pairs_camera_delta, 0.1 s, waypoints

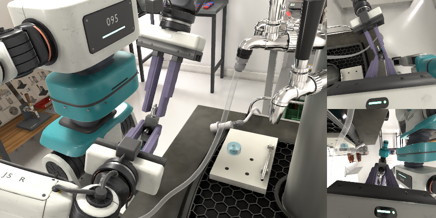R -30 43 612, 24 -38 89, -95 -28 14, 26. L -19 -1 608, -25 95 20, -87 -31 37, 23. Base. Camera 1417, -7 -84 -54

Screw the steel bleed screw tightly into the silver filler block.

R: position x=+0 y=+0 z=+0 rotation rx=+0.0 ry=+0.1 rz=-0.4 grip=-26 | L: position x=+0 y=-1 z=+0 rotation rx=+0.0 ry=-0.6 rz=-0.1 | base forward=+0 left=+0 turn_left=+0.0
